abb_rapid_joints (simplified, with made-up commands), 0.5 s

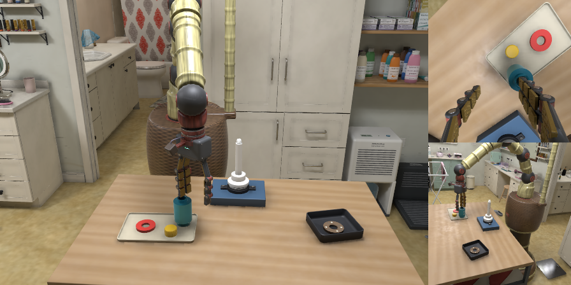R joints -7 28 23 77 1 51 -134, 689 86 980, 0 1 -100, -64 -77 -1, 76. Torso joints 250. Base. Camera 1662 164 1545, -92 -2 -39, -2 100 -1
MoveAbsJ [-7.1,28.3,23.5,76.5,0.9,51.3,-134.0], v10, fine, tool0;
g_MoveTo 76.1;
Set_torso [250.5];
Set_base [0.0,0.0,0.0];

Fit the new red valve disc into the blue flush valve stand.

MoveAbsJ [3.3,28.7,24.6,77.1,0.3,49.3,-137.5], v300, fine, tool0;
Set_base [0.0,-0.1,0.0];
